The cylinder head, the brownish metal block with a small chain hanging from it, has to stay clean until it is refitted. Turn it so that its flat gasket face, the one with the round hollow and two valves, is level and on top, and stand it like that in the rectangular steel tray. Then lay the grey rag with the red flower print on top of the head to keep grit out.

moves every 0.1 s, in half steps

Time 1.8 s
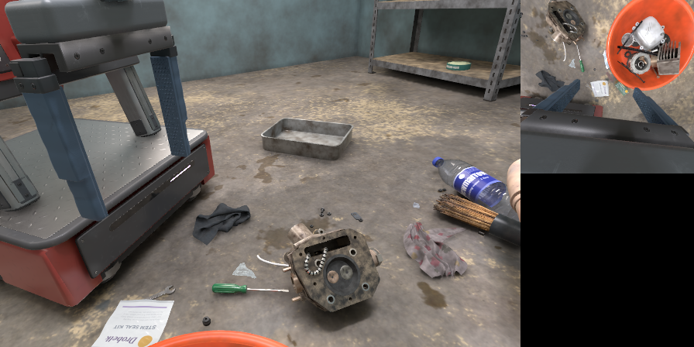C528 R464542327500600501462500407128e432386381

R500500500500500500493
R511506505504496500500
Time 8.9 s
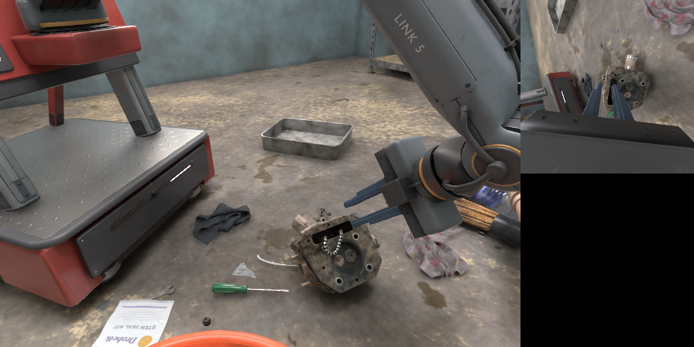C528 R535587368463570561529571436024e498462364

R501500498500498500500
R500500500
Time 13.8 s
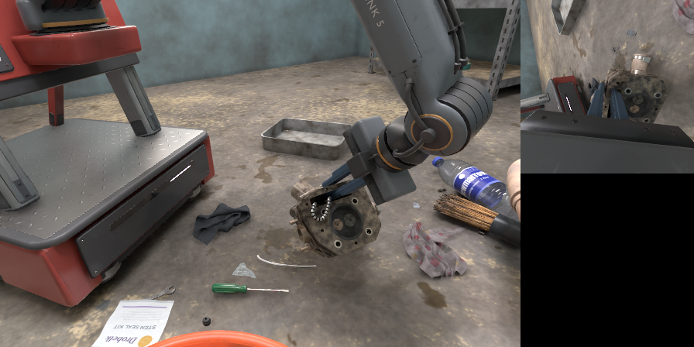C528 R528583388465571561529570435014e498447373

R508440584499510502500
R509464595499514502500
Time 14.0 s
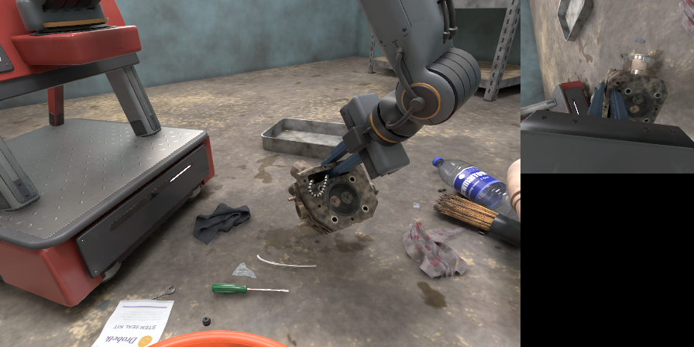C528 R529577397467571562527570434014e497440378

R508482603500516504500
R510490604500518504500
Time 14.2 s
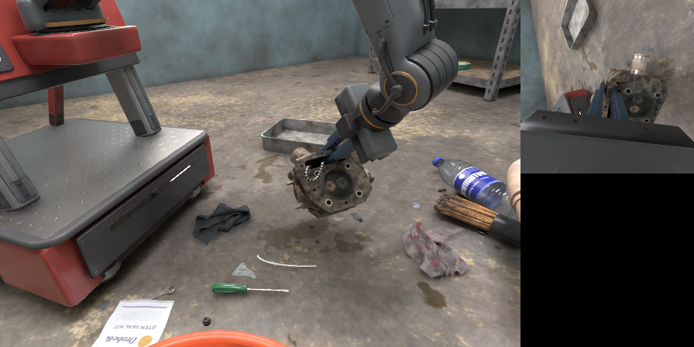C528 R530576408471571565523571433014e498437383

R512492605498518504500
R510492604498518504500
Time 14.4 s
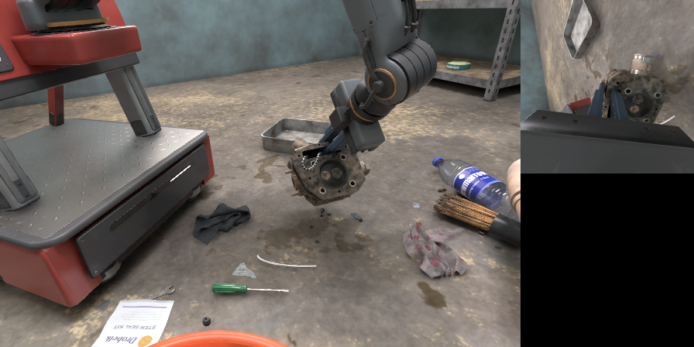C528 R531577420476571567519571432014e499434388

R509494606498518504500
R510494604498518504500
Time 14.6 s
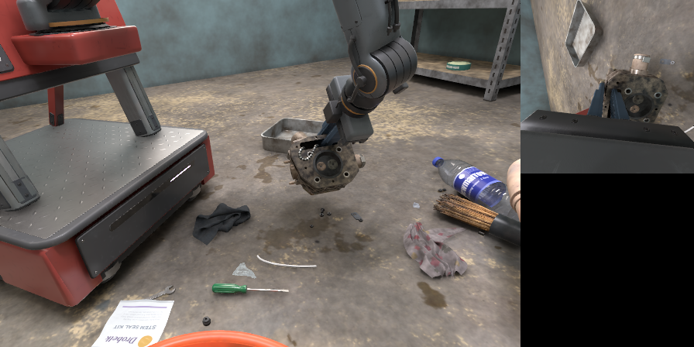C528 R532577432481571568514571431014e500433395

R510492604498516504500
R510492604498516504500
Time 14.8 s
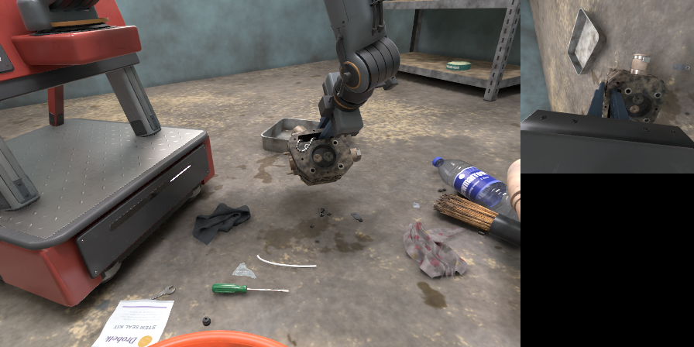C528 R533578443485571569510571430014e501431402

R510492604498518504500
R508494603500518504500
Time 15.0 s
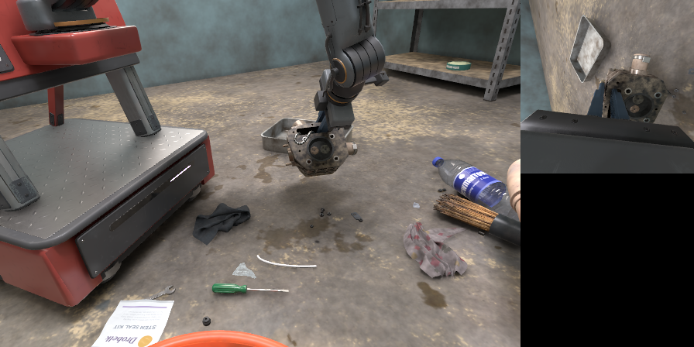C528 R534578455490571570505570429014e501430409

R510494604500516504500
R510494604500516504500
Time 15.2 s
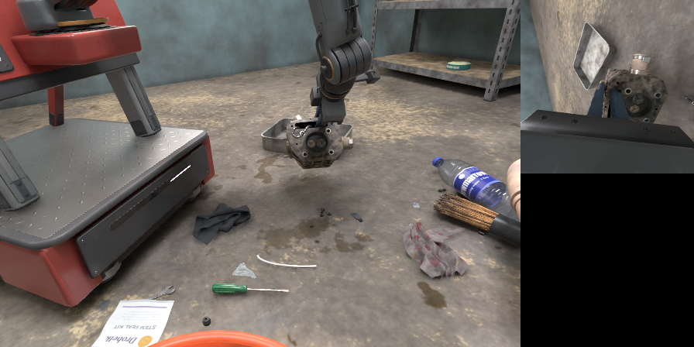C528 R535579466495571571500571429014e501430416

R509492606498518504500
R507492605498518504500
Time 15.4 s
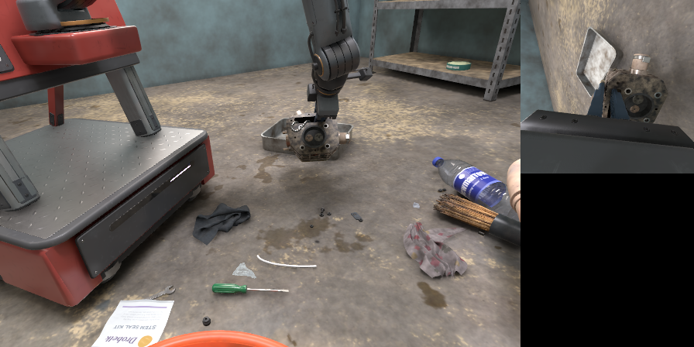C528 R536580478500571571495571429014e501430425

R509492606500516504500
R510492604500516504500
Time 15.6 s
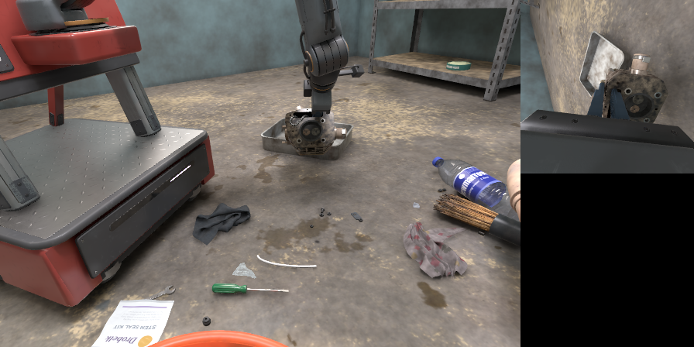C528 R537580490504571570490571430014e500430433

R508492603501518503500
R507492605501518503500
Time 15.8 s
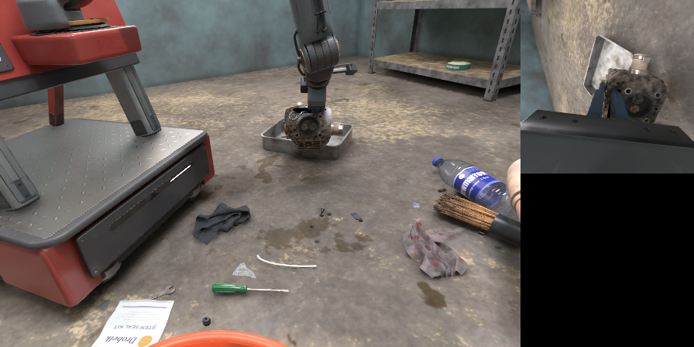C528 R538581501510571570486571431014e498430442

R507492605500516504500
R509492606500516504500
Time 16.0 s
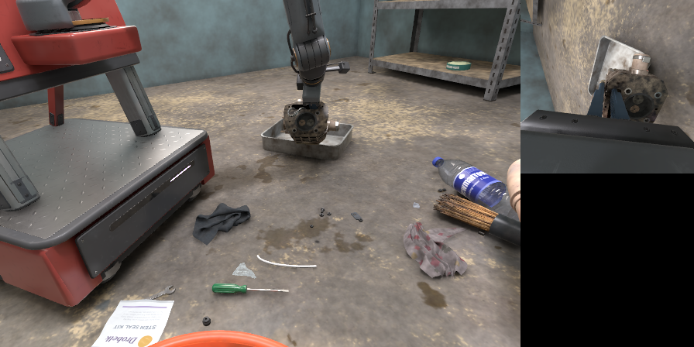C528 R539581512514571569481570431014e496431451

R511490607503518503500
R509490606503516503500
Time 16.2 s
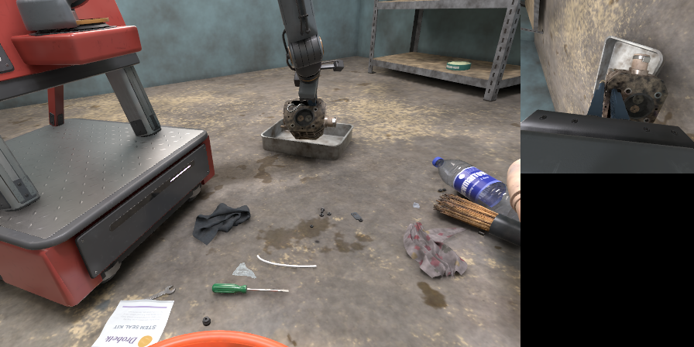C528 R540582524519571568476571433014e493432459

R508488599501514503500
R507490586501514503500
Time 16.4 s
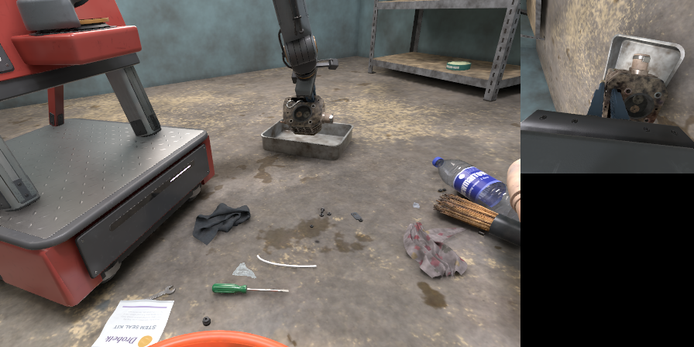C528 R541582534522571567472570434014e490434466

R506488561503510503500
R506486537503506503500
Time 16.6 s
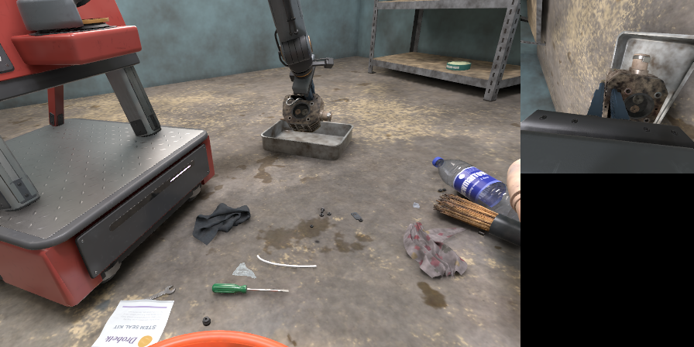C528 R541583542525571566469570436014e488435471

R503486519
R502486510
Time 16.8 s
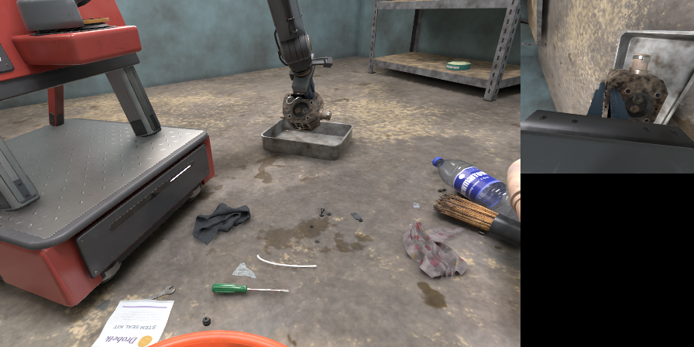C528 R542583544526571566468570436014e488436472

hold
hold
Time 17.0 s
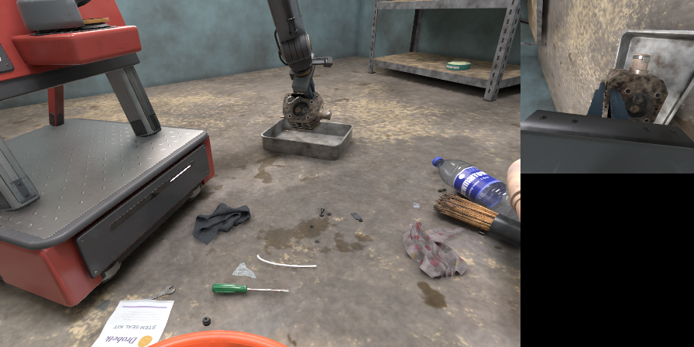C528 R542583544526571566468570436014e488436472

hold
hold
R499488497503500503500
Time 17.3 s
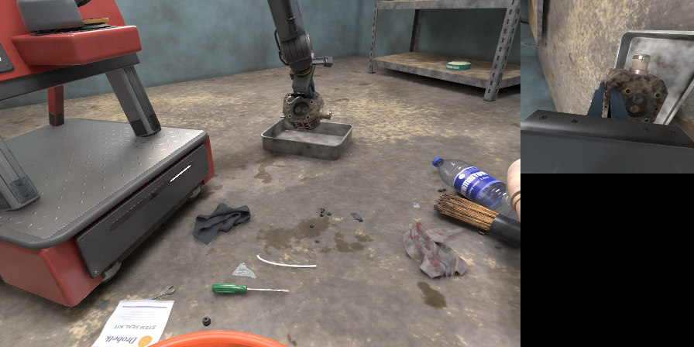C528 R542582544526571566468571437014e488436472

R499500497
R499522497
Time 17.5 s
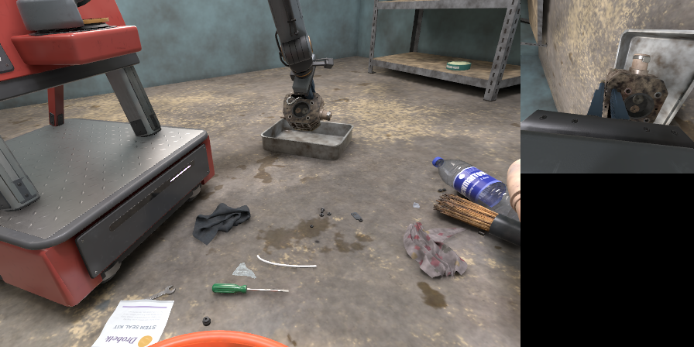C528 R542584544526570566468571437014e488437472

R498540499501502503500
R496548498
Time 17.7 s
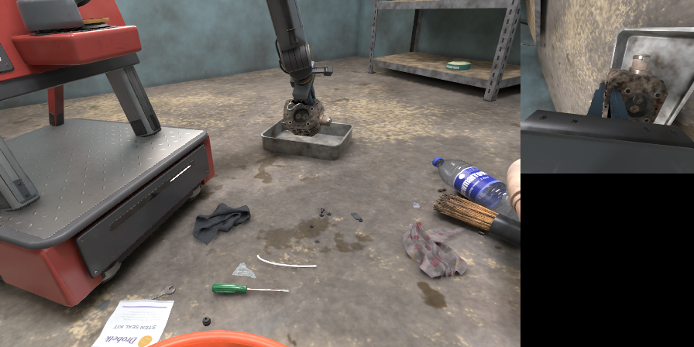C528 R542590545526570566468571437014e490441474

R496546498499496506500
R498540504494490508500
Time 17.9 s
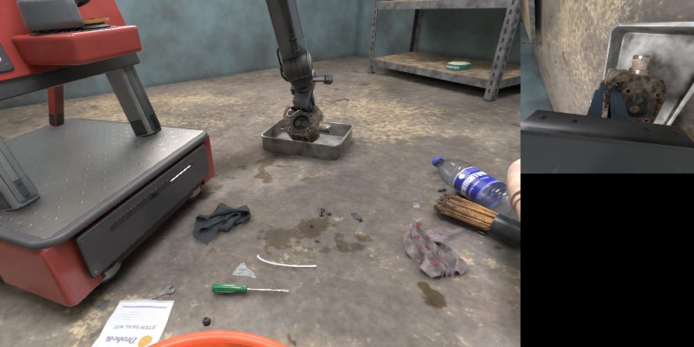C528 R542597545523572566468570436014e492447475

R501520507487486510500
R502502510481484509500
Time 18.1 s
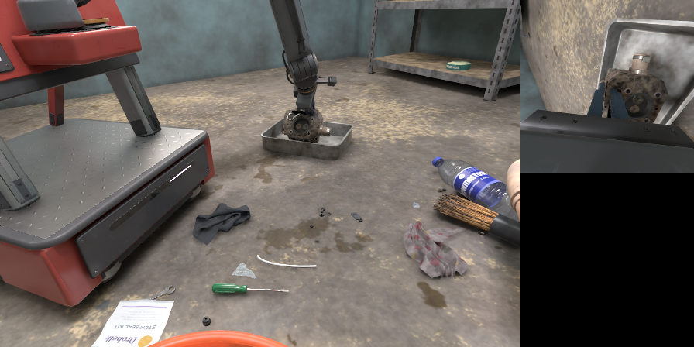C528 R542600546517576562470564429014e492450475

R502490510481482509500
R502490512482482507500
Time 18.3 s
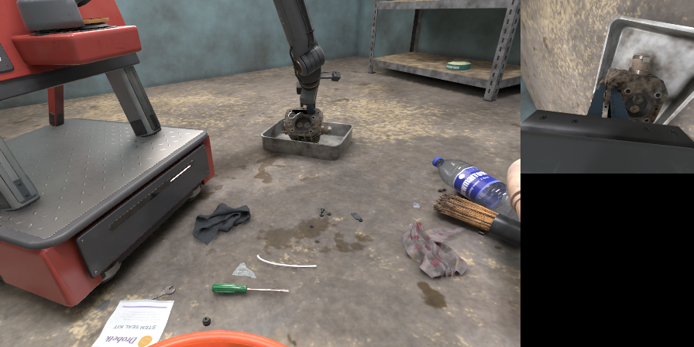C528 R542600547510582557473557422014e492450476

R499492513482482507500
R498492514480480507500
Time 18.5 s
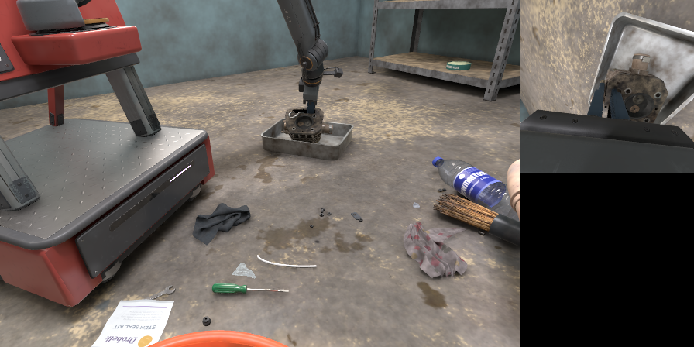C528 R541600549504586551478550416014e491451477

R496494515478480506500
R494496515476482505500
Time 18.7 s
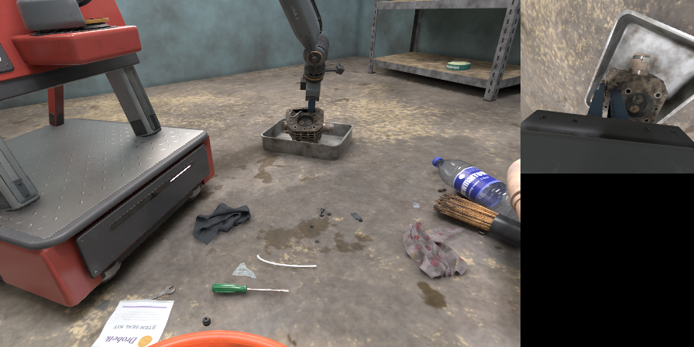C528 R541601550499590543484542411014e491453479

R491496516476482505500
R491500516476482505500
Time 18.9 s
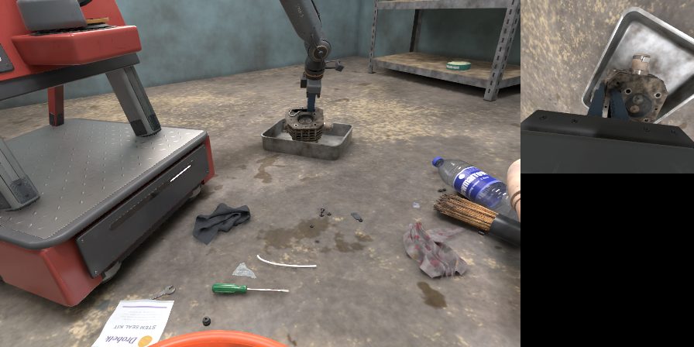C528 R540602552495594534490534406014e489456482

R492504518473486506500
R495506522470494504500
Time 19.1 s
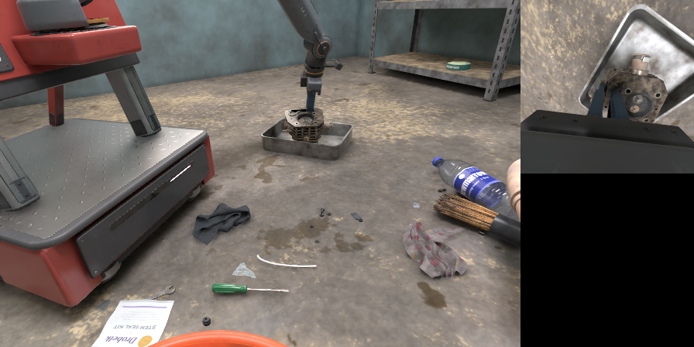C528 R540604554492597524494523403014e488460485

R497506523471498503500
R499506522475500502500
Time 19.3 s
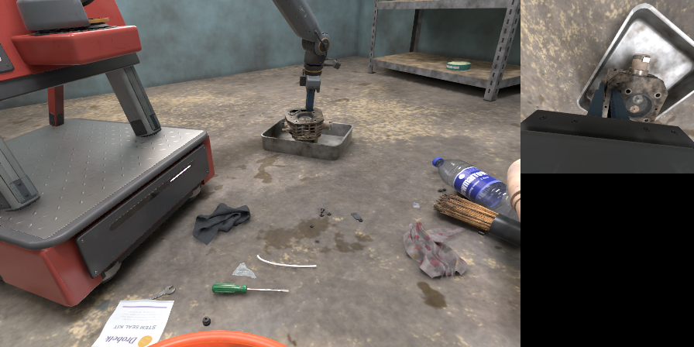C528 R540606556492599513495513401014e486467489

R499504517480500502500
R499500513484500502500
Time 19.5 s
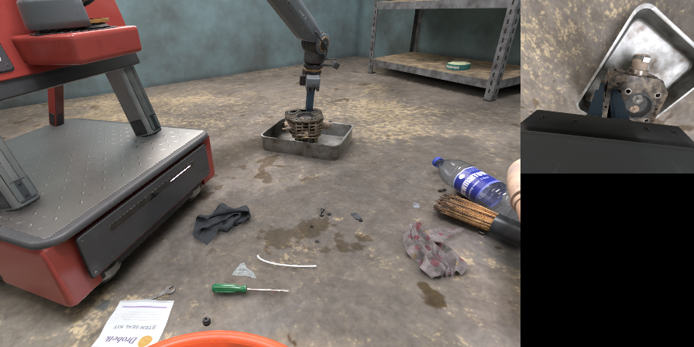C528 R540607558492600506495505400014e485474492

R499496508490500502500
R498494504
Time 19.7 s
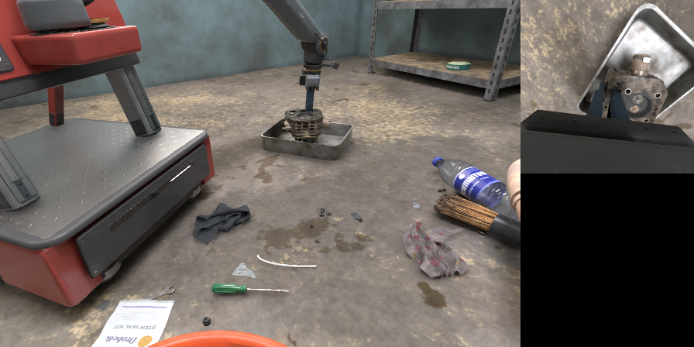C528 R540607558492600504495503400014e484478493

R497492501497500501500
hold
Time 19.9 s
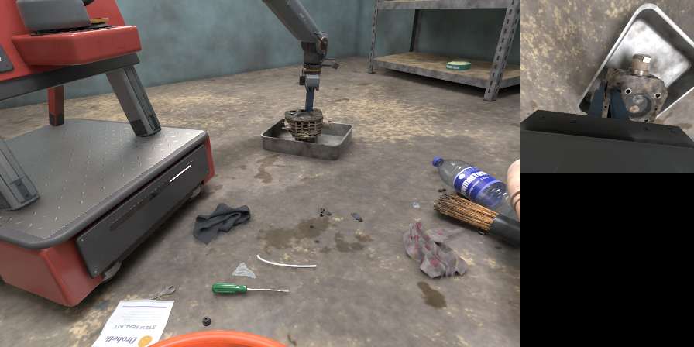C528 R540607559492600503495503400014e484478493

hold
hold
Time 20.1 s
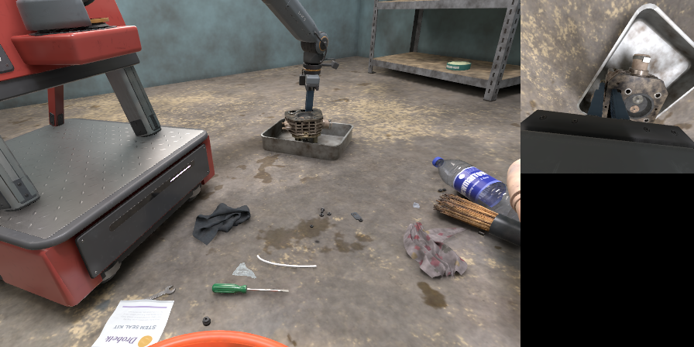C528 R540607559492600503495503400014e484478493

R498506499496502500510
R498506499496502500506
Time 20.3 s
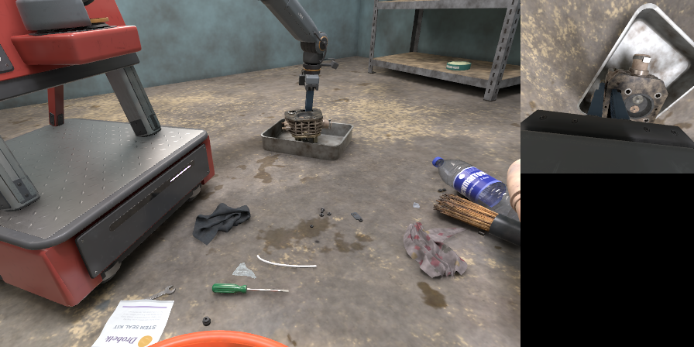C528 R540608559492600502495501400014e483479494

hold
R499504497
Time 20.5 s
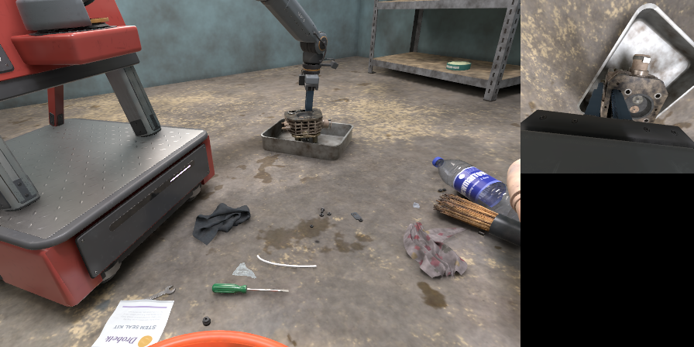C528 R540608559492600502494501400024e483480494

hold
R499504497500500500500
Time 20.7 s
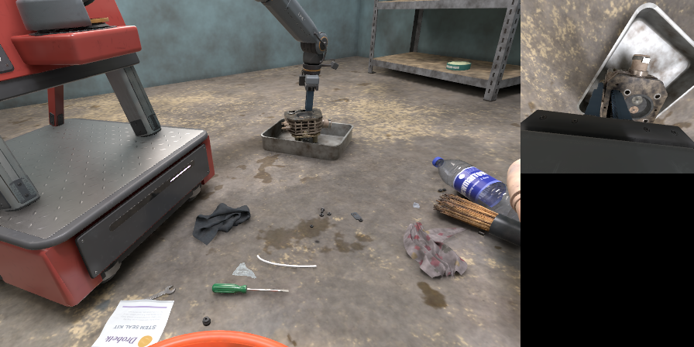C528 R540608559492600501494501400020e483480494

R498502499
R498500499
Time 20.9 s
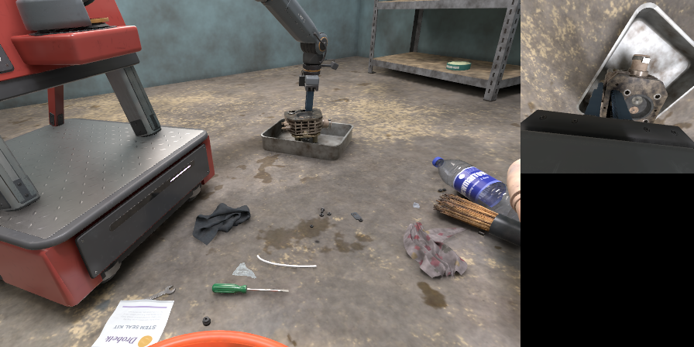C528 R540608559492600502494501400020e483480494

hold
hold
R503476499
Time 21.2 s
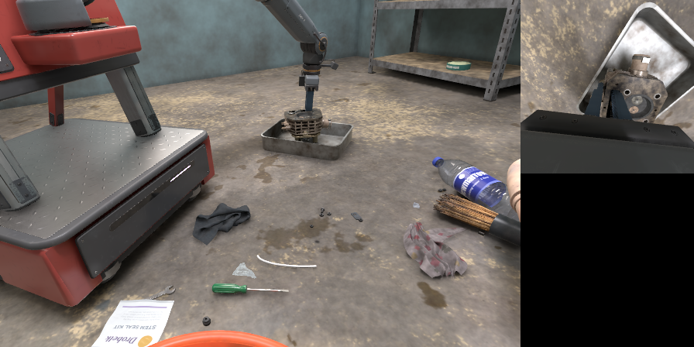C528 R540608559492600502494501400020e483480494

R503450497
R508428491500502500500
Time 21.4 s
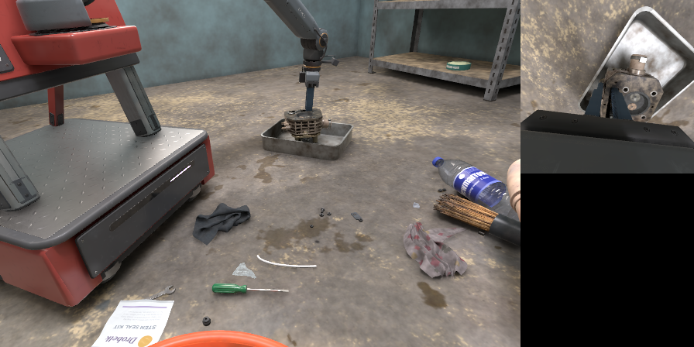C528 R540603558492600502494501400020e483475493

R509430473500506500500
R517450440500514500500
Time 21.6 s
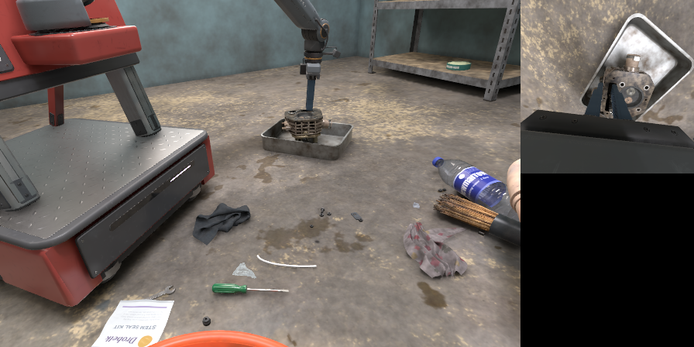C528 R541595556493600502493502400020e484467492

R522478407497522501500
R522494392497526501500
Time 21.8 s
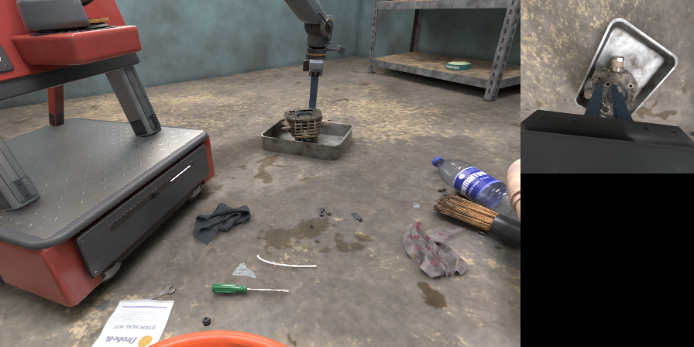C528 R543593546493600502485501401020e486459487

R522496392498528499500
R522494392498528499500
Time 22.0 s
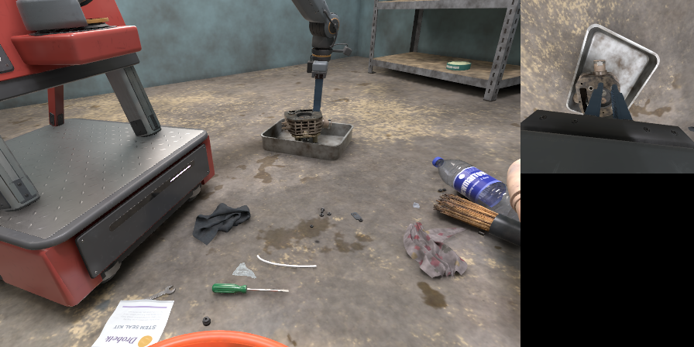C528 R546592535493600503474501403020e488453482

R522496392498526499500
R522496392498526499500
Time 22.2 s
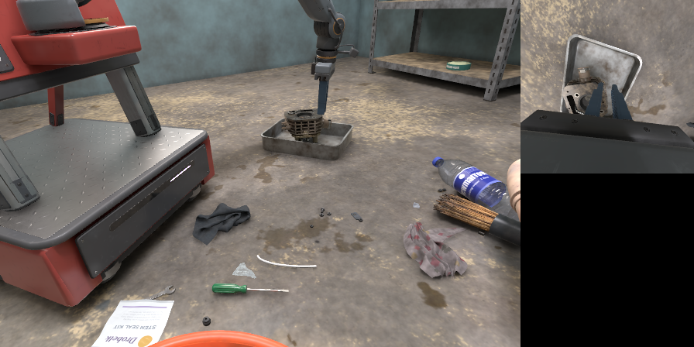C528 R548592523494600503465501406020e491448476

R523496390496526498500
R523496390496526500500
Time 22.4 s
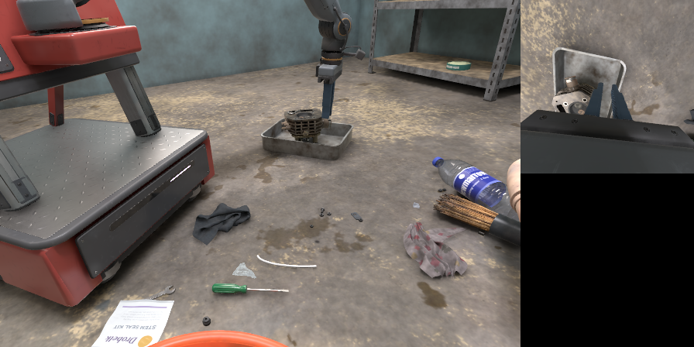C528 R551592511495600503456501410020e493444470

R522498392497526501503
R522500392498526499500
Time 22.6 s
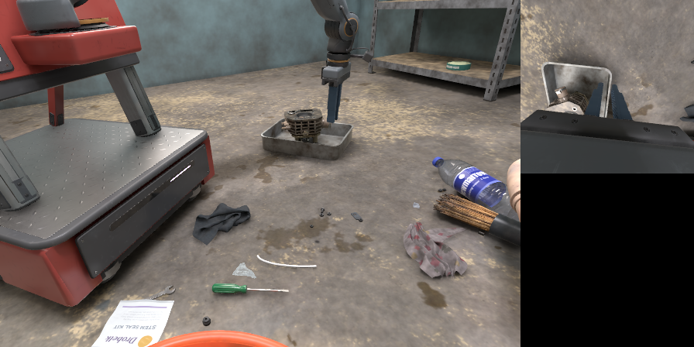C528 R553591500495600503447500415020e495441464

R522502392498526499507
R524504393498526499500
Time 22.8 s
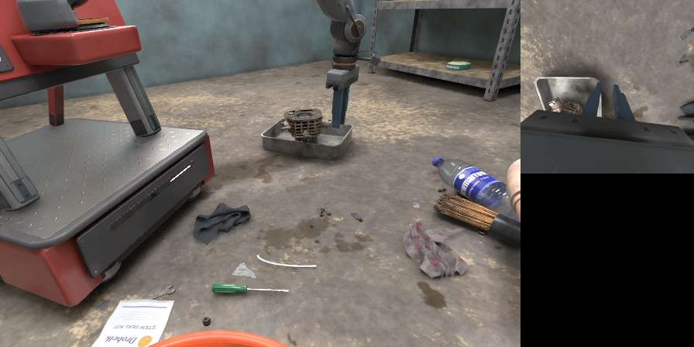C528 R555592488495600503439500421027e498439458

R522508392496526498506
R522510392496526498500
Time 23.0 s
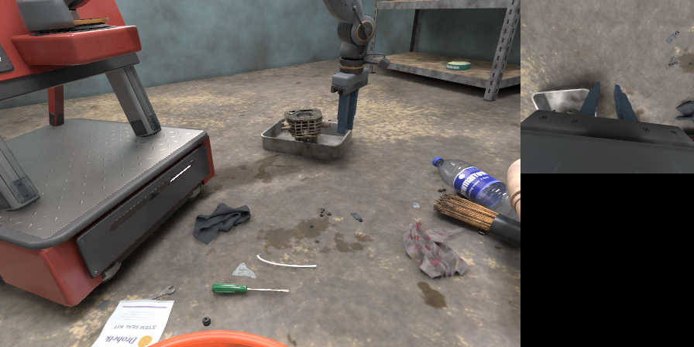C528 R558592477496600503432500427033e500438452

R522512392498526499507
R522512392498526499500
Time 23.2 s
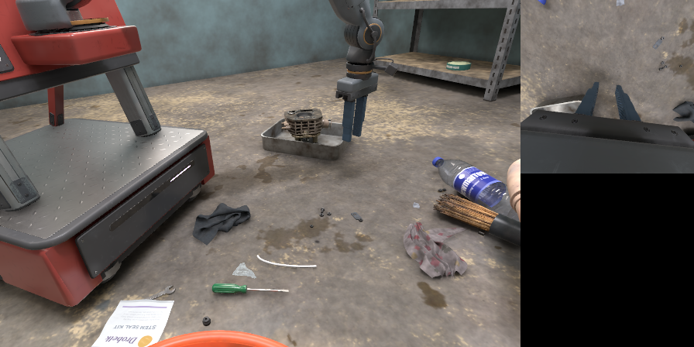C528 R560594465497600503425499434040e502438445

R521514394498526499506
R521514394498526499500
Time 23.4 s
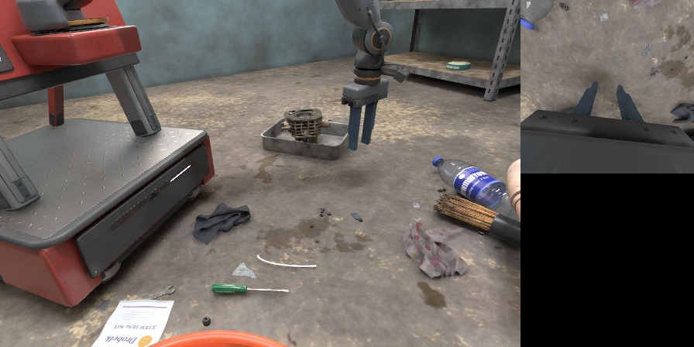C528 R562595454497600503419499442046e504439438

R522516392496526498507
R522514392496526498500
